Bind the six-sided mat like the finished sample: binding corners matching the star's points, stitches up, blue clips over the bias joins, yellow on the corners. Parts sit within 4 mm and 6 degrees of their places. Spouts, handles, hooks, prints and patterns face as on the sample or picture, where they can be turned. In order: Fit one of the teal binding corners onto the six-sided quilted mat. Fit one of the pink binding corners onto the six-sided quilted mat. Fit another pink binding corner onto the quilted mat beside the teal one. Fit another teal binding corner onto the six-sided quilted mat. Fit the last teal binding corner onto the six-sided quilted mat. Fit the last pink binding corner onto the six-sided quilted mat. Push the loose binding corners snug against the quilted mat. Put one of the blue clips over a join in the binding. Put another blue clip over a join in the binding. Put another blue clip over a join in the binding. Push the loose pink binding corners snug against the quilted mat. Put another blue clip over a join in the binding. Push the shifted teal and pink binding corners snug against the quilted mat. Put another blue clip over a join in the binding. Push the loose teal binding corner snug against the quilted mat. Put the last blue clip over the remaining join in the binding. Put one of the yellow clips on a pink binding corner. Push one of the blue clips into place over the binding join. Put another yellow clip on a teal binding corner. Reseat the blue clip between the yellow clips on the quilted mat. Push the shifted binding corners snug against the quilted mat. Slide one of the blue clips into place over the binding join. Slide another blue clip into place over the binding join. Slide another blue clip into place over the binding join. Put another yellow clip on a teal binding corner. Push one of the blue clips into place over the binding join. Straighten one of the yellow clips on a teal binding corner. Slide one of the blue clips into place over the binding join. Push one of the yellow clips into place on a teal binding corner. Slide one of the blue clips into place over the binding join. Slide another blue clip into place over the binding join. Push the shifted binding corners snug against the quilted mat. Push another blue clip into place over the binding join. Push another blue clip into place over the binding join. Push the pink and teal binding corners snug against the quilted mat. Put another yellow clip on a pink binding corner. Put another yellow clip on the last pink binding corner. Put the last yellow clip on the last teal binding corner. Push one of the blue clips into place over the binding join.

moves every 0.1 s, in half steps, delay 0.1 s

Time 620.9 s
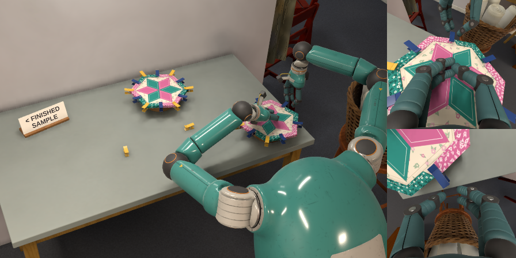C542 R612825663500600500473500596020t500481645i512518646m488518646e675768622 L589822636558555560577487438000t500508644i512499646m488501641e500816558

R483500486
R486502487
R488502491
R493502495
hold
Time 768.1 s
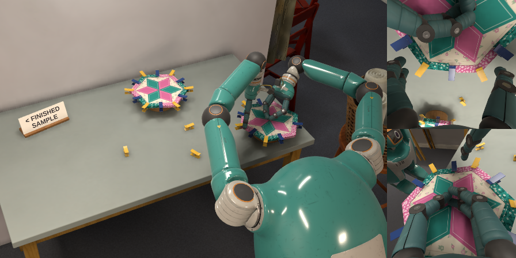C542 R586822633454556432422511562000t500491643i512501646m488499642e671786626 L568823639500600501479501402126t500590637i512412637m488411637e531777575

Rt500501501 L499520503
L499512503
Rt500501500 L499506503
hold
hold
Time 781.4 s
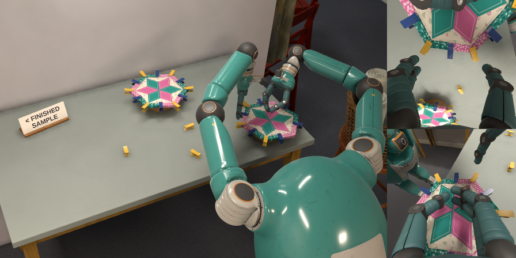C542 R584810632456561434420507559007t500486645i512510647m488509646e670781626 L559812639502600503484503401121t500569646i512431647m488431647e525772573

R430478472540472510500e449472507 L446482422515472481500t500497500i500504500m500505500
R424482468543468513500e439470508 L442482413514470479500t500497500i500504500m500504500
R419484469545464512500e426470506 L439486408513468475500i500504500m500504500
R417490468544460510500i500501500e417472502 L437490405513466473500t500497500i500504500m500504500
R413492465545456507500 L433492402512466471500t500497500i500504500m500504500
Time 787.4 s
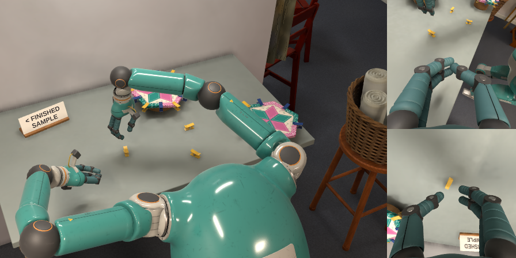C542 R453813596500600500431500428028t500477646i512522647m488521646e527765590 L437813543557558559578487438000t500505644i512497646m488497646e421758439

hold
Li500501499m500501499
Lt500499499
hold
Lt500498499
Lm500502500
hold
R500508500 L505496504
R503522501 L514490513e494510501
R506546503 L531488531e481522510
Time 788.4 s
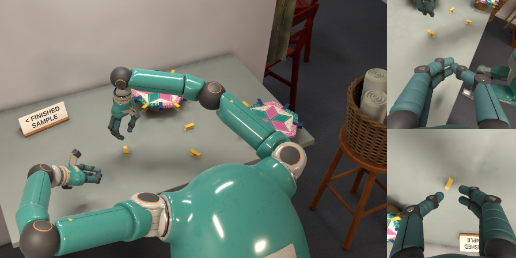C542 R453815596500600500431500428028t500477646i512522647m488521646e528766591 L438812544557558559578487438000t500505645i512497646m488497647e421759439

R507570505 L548488556e465524532
R506576503 L562494560
R505560502 L570504546m500501499
R503532501 L562510523502498499500
L547514507
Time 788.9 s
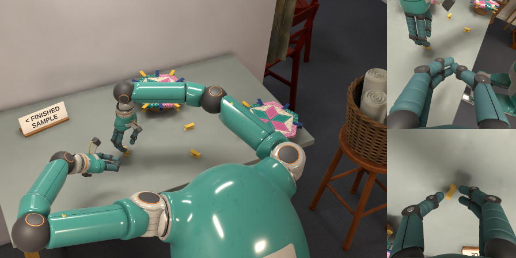C542 R455830596500600500431500428028t500477646i512522647m488521646e530773595 L453812556557558559577487438000t500505645i512497646m488497646e414762447

R500502500 L527512499
L511506499
hold
hold
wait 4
R501504497500494500500
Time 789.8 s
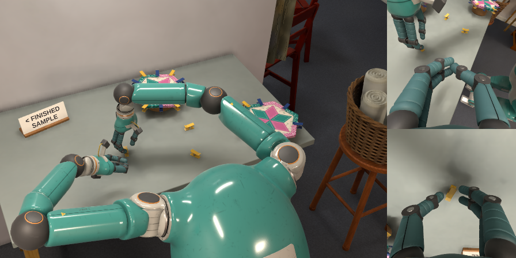C542 R455830597500600500431500428028t500477646i512522647m488521646e530774595 L457813556556557560578487439000t500505645i512497646m488497646e413762449

R503512494501490502500
R503528494499490503500
R501540497498492501500
R499536498
R499524498
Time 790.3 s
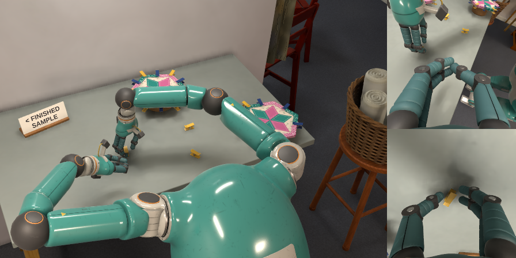C542 R455837596499600500436499423028t500477646i512522647m488521646e531778597 L457813556556557560578487439000t500505645i512497646m488497646e413762449

R500510500
R500504500
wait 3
Rt500501500
Rt500503500i500498500m500499501
R500500500500502500500t500506500i500494500m500496500
R498502501500504500500m500495500
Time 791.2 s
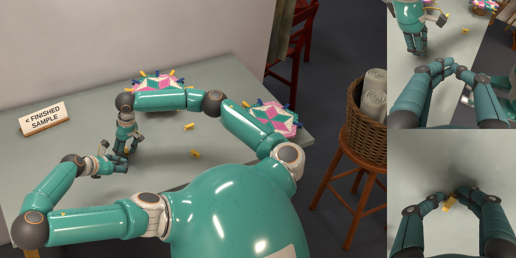C542 R455839595500600500436499423027t500477646i512521647m488521646e531779597 L457813556556557560578487439000t500505645i512497646m488497646e413762449

Rt500506500i500494500m500494500
Rt500506500i500494500m500495500
R500502500t500506500i500494500m500495500
Rt500506500i500494500m500495500
Rt500506500i500494500m500495500
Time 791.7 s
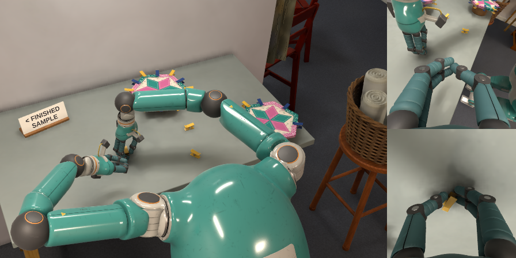C542 R455839596500600500435500424010t500486646i512512647m488514647e530779597 L457813556556557560578487439000t500505645i512497646m488497646e413762449

Rt500506500i500494500m500495500
Rt500506500i500494500m500494500
Rm500494500
Rt500503499i500498499m500497499
R500504500t500506497i500497498m500495497
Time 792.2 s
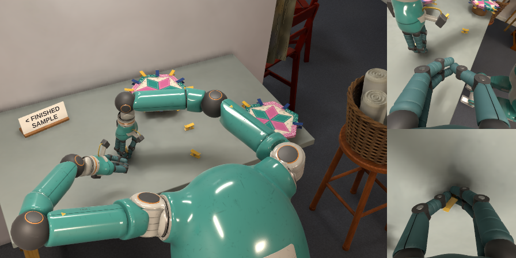C542 R455839596500600500435500424000t500491647i512505647m488510648e530779597 L457813556556557560578487439000t500505645i512497646m488497646e413762449

Rt500506496
Rt500508497i500496499m500493497
Rt500506498
R500492500e499490498
R500478500e498480496
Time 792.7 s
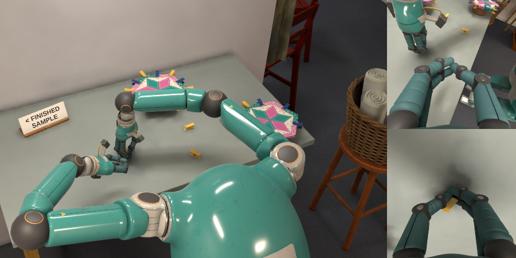C542 R455839596499600500435499424000t500493646i512502646m488510647e531779597 L457813556556557560578487439000t500505645i512497646m488497646e413762449

R500454500
R500430500
R500414500
R500412500
R500430500
